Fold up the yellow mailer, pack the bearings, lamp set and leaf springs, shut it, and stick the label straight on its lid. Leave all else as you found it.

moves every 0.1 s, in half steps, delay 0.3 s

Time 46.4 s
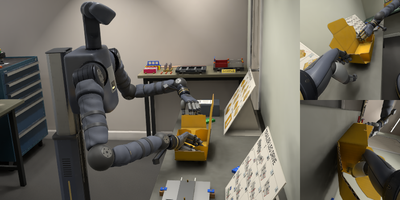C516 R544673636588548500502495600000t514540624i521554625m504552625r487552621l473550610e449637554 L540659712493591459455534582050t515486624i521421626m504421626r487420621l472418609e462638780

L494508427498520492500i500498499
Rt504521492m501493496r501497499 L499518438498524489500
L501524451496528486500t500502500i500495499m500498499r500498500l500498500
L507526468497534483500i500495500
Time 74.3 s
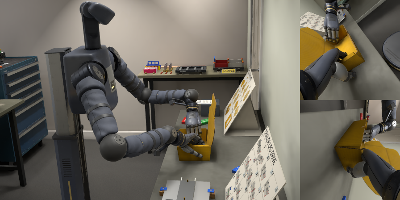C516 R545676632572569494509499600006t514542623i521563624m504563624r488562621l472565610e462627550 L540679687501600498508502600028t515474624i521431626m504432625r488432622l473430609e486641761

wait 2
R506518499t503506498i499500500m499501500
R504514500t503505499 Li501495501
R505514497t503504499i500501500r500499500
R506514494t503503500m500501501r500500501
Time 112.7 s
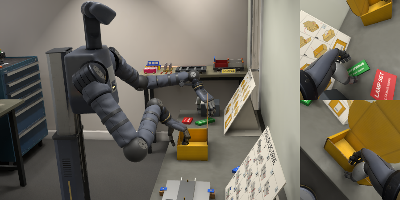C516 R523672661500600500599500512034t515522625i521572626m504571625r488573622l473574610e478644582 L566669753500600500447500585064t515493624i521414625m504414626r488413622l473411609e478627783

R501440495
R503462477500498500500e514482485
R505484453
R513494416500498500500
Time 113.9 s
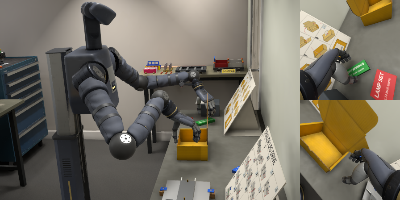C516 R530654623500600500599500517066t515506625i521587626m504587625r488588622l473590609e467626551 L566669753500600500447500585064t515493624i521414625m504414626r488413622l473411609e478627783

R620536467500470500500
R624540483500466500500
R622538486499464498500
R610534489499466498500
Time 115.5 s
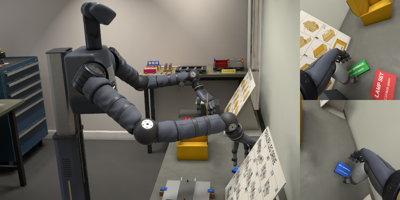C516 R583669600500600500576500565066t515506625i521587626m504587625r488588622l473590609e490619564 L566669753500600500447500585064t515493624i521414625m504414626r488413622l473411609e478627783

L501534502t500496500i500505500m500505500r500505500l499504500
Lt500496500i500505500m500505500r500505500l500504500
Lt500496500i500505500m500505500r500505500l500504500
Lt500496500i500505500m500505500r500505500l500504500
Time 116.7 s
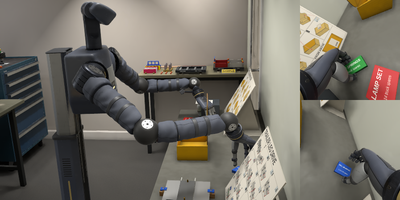C516 R583669600500600500576500565066t515506625i521587626m504587625r488588622l473590609e490619564 L567680754500600500447500585041t516484625i521428626m504428626r488428622l473426609e478630780

Li500508499m500505499l500502500
L500498500
L500488500t499487498
L498474497
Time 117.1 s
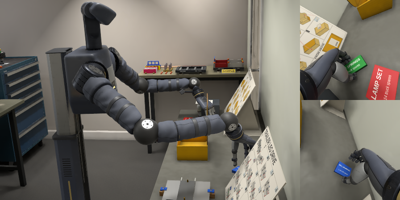C516 R583669600500600500576500565066t515506625i521587626m504587625r488588622l473590609e490619564 L567680754500600500447500585039t516481624i521427625m504427625r487428622l473430609e478630780

L492454482500496500500
L481440460500490500500
L467446431500480500500
L453460405500474500500e466514506
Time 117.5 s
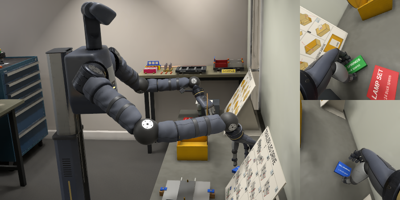C516 R583669600500600500576500565066t515506625i521587626m504587625r488588622l473590609e490619564 L567678754500600500447500585039t516482624i521428625m504428625r487428621l473431609e478629781

L447468394500470500500
L449468393500470500500
L449470393498470501500
L448470391498470501500
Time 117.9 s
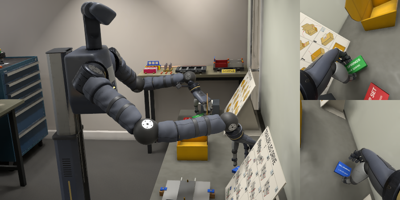C516 R583669600500600500576500565066t515506625i521587626m504587625r488588622l473590609e490619564 L560667740500600500436500577039t515482624i521428625m504428625r487428621l473431609e473630784

L448468391498470501500e515544447
L451468392498470501500e524548430
L455474392500470500500
L460478389500468500500
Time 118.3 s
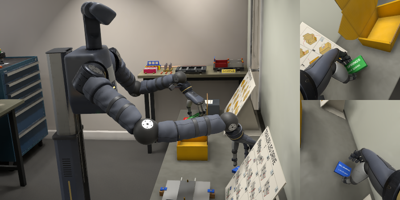C516 R583669600500600500576500565066t515506625i521587626m504587625r488588622l473590609e490619564 L549661717500600500421500561039t515482624i521428625m504428625r487428621l473431609e471635780

L474490385500466500500
L488504384500466500500
L499514396500468500500
L505516414500474500500
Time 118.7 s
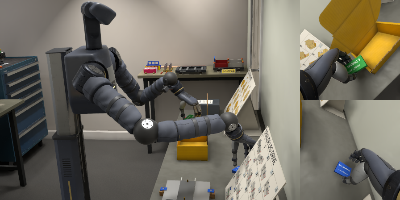C516 R583669600500600500576500565066t515506625i521587626m504587625r488588622l473590609e490619564 L540655694500600500409500542039t515482624i521428625m504428625r487428621l473431609e478645762

L506512436500480500500e523500440
L503508459500486500500e527488470
L503504482e518490492
hold
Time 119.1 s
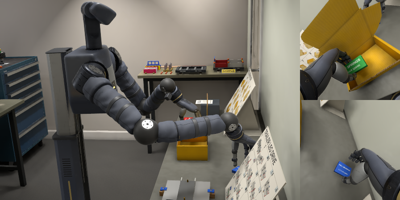C516 R583669600500600500576500565066t515506625i521587626m504587625r488588622l473590609e490619564 L539657671500600500402500520039t515482624i521428625m504428625r487428621l473431609e484651738

hold
hold
R502518499500498500500r500501500 L500516500
R503540498t500504500i500497500m500496500r500496500l500495500 L500536500
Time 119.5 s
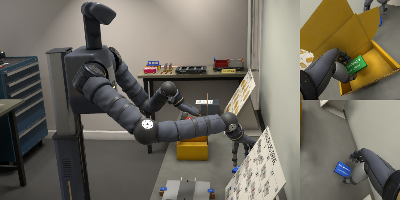C516 R583669600500600500576500565066t515506625i521587626m504587625r488588622l473590609e490619564 L540658666500600500401500513039t515482624i521428625m504428625r487428621l473431609e488649734

R502554499t500505500i500496500 L500564500
R502550499m500495500r500496500l500494500 L502580499
R498532501t500504500i500496500m500495500r500495500l499495500 L499576498
Rt500504500i500496500m500495500r500495500l500494500 L500558500
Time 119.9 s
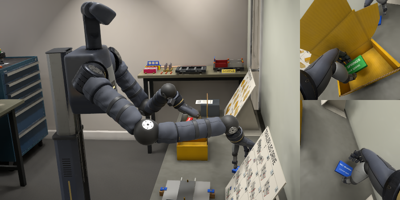C516 R583673600500600500575500566065t515507625i521587626m504587625r488588622l473589609e490621566 L540662666500600500401500514039t515482624i521428625m504428625r487428621l473431609e486650735

R500500500t500504500i500495500m500495500r500495500l500494500 L500532500
Rt500504500i500495500m500495500r500495500l500494500 L500512500t499489498i500505499m500503499r500501500
Rt500504500i500495500m500495500r500495500l500494500 Lt500496500i500502500m500501500
Rt500504500i500495500m500495500r500495500l500494500 Lt500501500i500499500m500499500r500499500l500499500
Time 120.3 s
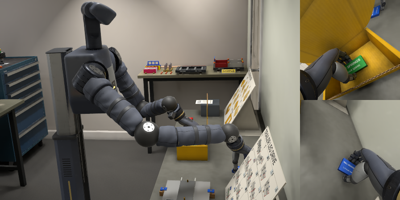C516 R583680600500600500575500566054t515512625i521582626m504580625r488581622l472581609e490623568 L540677666500600500401500514039t515482624i521428625m504428625r487428621l473431609e480653738

Rt499500500i500494500m500498500r500494500l500495500 Lt500502500i500498500m500498500r500498500l500497500
Rt500499500i500494500m500501500r500494500l500495500 Lt500503500i500496500m500496500r500496500l500496500
Ri500494500r500499500l500495500 Lt500504500i500496500m500495500r500495500l500495500
Rt500504500i500498500m500499500r500499499l500500501 Lt500508500i500491500m500490500r500490500l500485500
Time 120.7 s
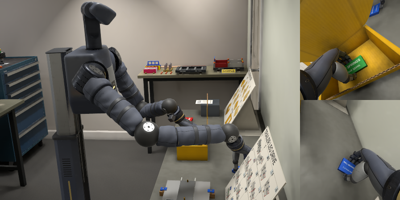C516 R584680600500600500575500566046t515515625i521577626m504575625r488575622l473573609e490623568 L540679666500600500401500514041t515483625i521427626m504427626r487428622l473431609e480653738

R499502498t500511499i500498499m500497500r500498499l500502500 Lt500505500i500492500m500492500
Rt500516498i500495499m500495499
Rt500516497i500494498r500498500
R500500500i500491499m500495499l500499500
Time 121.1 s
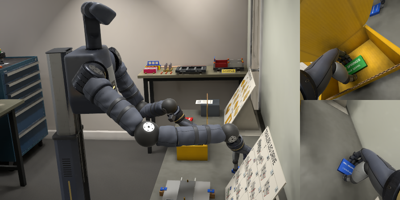C516 R584680600500600500575500566046t515513625i521573626m504576625r488572622l473568609e490623568 L540679666500600500401500514051t515488625i521422626m504421626r487422622l473424610e480653738

R500488500
R496474500r500497499 L500496500
R479454503 L498482501e510494501
R452442505 L498462501e517492497
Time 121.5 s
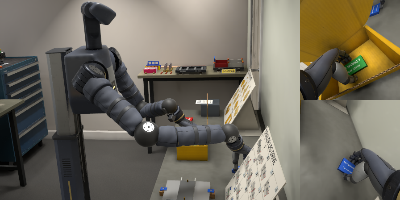C516 R583680600500600500575500566042t516516624i521574625m504574625r488573622l473571609e490623568 L540679666500600500401500514060t515491625i521416625m504416626r487416622l473414610e480653738

R418452506500498500500e439488431 L498434501e526488489
R391468508e420488426 L498412504t500503500i500496500m500496500r500496500l499496499e533484485
R378476509 L497414530t500505500i500494500m500494500r500494500l500496499e526482505
R375478513501496502500 L494434561t500505500e511486535
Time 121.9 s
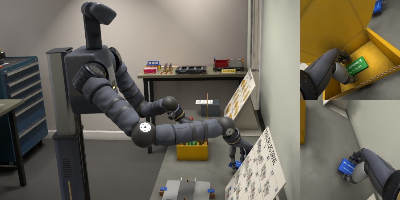C516 R579671601500600500575500566042t516516624i521573626m504573625r487572622l473569609e486621562 L540675666500600500401500513060t515491625i521416625m504416626r487416622l473414610e481653738

R378476525501490502500 L491464596r500497500e487490573
R386472539501482502500 L489488615e465490599
R401470560501464502500 L489498623e451484610
R418470581501450502500 L490498624e445474611
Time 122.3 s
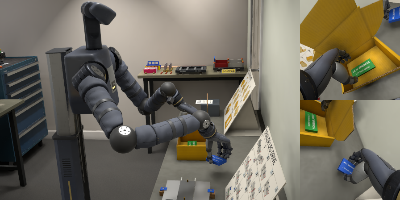C516 R554665602501600500574500567042t516516624i521573626m504573625r487572621l473569609e468618547 L540658672500600500401500513069t515495625i521411626m504411626r487411622l473410609e486649740

R443472601501444502500 L493502622e437464614
R470478615501444502500 L497506622500502500500
R497488622500454500500 L505512623500506500500
R521498622500468500500 L509518622500508500500
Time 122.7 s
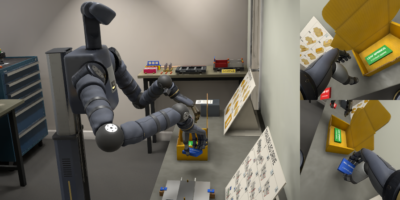C516 R532659614500600500556500583042t516516624i521573626m504573625r487572621l473569609e460614541 L537656697500600500401500514071t515496625i521410625m504410626r487410622l473410609e476646763

R536504620501478502500 L515524621500508500500
R542508615500484500500 L519528619500508500500
R538508601500488500500 L520530618500510500500
R531506584500490500500 L521528615500510500500
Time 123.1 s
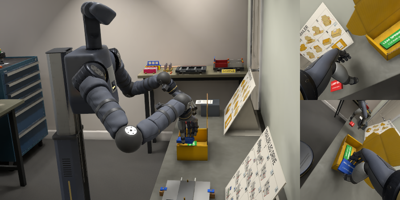C516 R530657639500600500526500597042t516516624i521573626m504573625r487572621l473569609e477622554 L537659724500600500402500517071t515496625i521410625m504410626r487410622l473410609e460633785

R522502561502492499500 L520524602502508499500
R514502540502494499500 L515520584502508499500e483462519
R507502519 L510516561500506500500
L508510542500504500500
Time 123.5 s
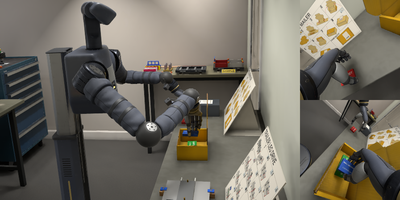C516 R538658661499600499516501599042t516516624i521573626m504573625r487572621l473569609e492625574 L541665749500600499403500525071t515496625i521410625m504410626r487410622l473410609e449616798

R500498500 L503504521
Rt499515498i500492498r500498500
hold
hold
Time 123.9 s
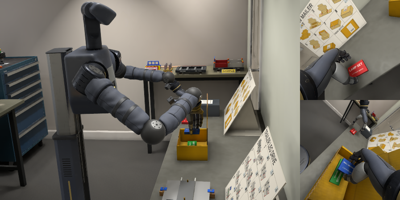C516 R540659667499600500513500599042t516516624i521573626m504573625r487572621l473569609e495626579 L543668764500600500404500529071t515496625i521410625m504410626r487410622l473410609e447610801

hold
R500514500 L501520502r500499500
R500532500 L502540503t500496500i500504500m500504500r500504500l499502501
R500554500 L504552502t500497500i500501500m500501500
